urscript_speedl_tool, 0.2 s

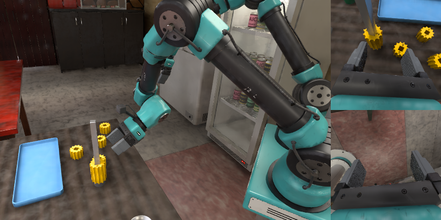R -22 346 1015, -37 93 9, -44 -26 86, 94. L -151 480 645, -74 52 -42, -41 14 90, 72. Camera 602, 2 46 89, 100 -5 0

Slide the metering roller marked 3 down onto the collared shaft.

speedl(in_tool([0.000, 0.000, 0.000, 0.00, 0.00, 0.00]), a=5) # right
rq_move(0) # right
speedl(in_tool([0.093, 0.151, -0.013, -0.02, -0.60, 0.20]), a=5) # left
rq_move(60) # left
